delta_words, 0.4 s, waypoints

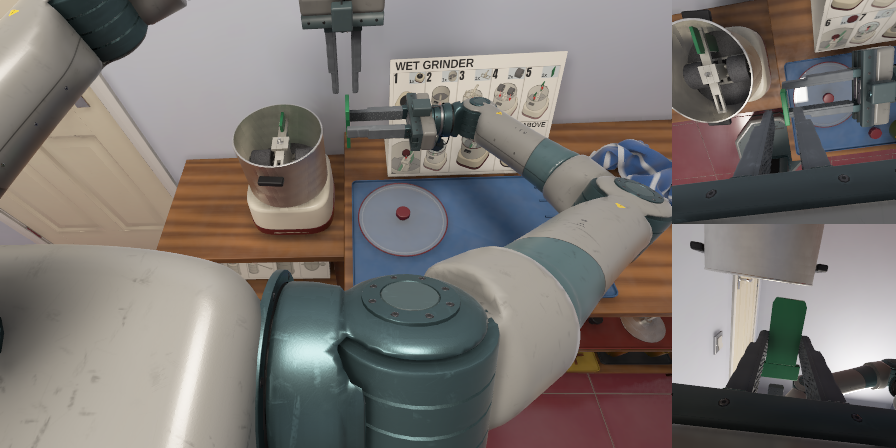R 5 507 588, -100 0 1, -1 0 -100, 40. L -7 411 587, 0 100 0, 100 0 -1, 26. Base. Camera 767, -5 83 55, 100 6 0

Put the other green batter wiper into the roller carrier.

R right 0 close 39 L right 2 down 51 tipaway 0 B500500500
